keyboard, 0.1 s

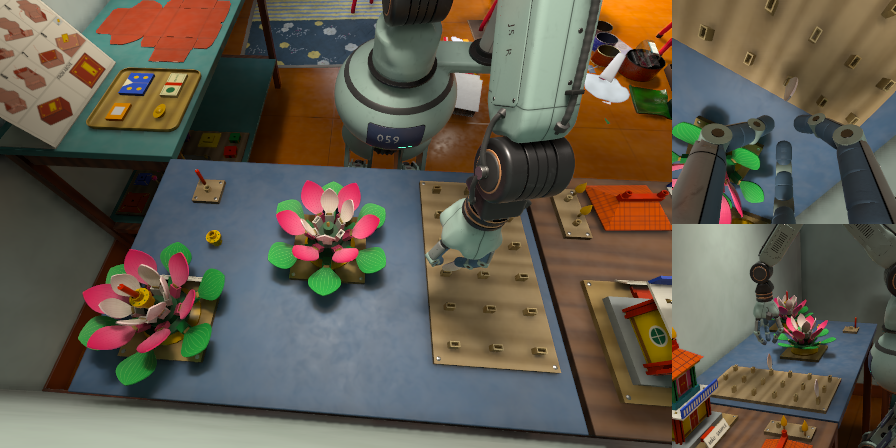R 198 524 242, -1 100 4, -8 4 -100, 25, tips 0 -20 147, 18 10 147, -17 10 146. Base. Camera 652, -1 86 51, 100 1 0

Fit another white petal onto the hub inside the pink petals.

> d8 f11 k1
